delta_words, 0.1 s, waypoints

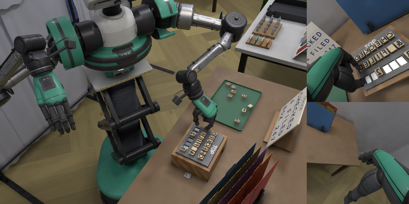R -292 589 562, 0 100 -1, 48 -1 -88, 96, tips 15 -12 123, 21 106 124, 4 106 125, -13 107 122, -28 104 102. L 155 839 717, -8 100 4, -85 -8 52, 13, tips 15 -26 124, 15 -65 125, 6 -43 74, -10 -40 66, -21 -39 59. Base. Camera 954, -3 70 72, 100 5 0

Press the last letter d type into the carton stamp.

R right 2 near 1 tipaway 0t500500500i500500500m500500500r500500500 L right 10 up 30 away 10 tipaway 1 tipleft 1 open 6t500502500i500490502m500500500r500500499l500500500 B500500500
